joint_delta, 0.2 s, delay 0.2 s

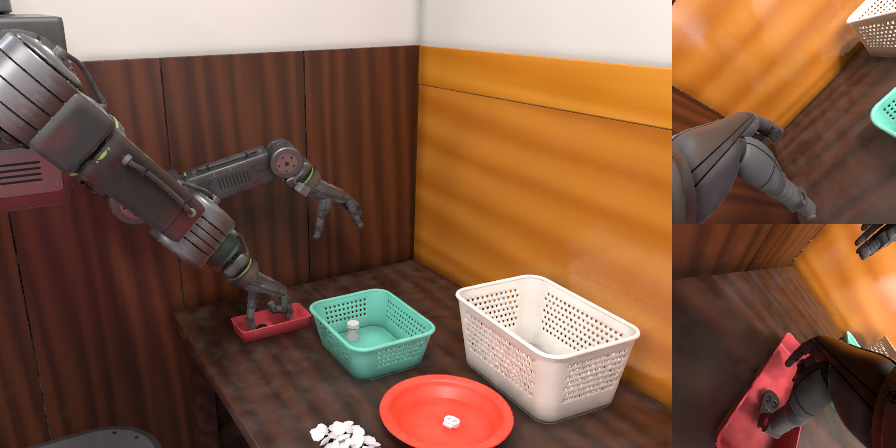R joints 42 -14 -93 46 7 -64 84, 470 130 18, 0 -11 -99, 100 4 0, 44, tips 12 -1 103, 12 76 102, 5 37 62, -9 33 56, -18 33 50. L joints 30 6 -11 76 5 -61 6, 651 178 171, 12 2 -99, -99 7 -12, 81, tips 13 10 103, 18 -89 104, 3 -90 105, -11 -90 102, -24 -88 86. Torso joints 503. Camera 43 -979 631, 44 84 -33, 88 -47 -1

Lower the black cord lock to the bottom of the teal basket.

R488505494508489496511490t500508489i500494491m500500500r500500500l500500500 Li500500500m500500500l500500500
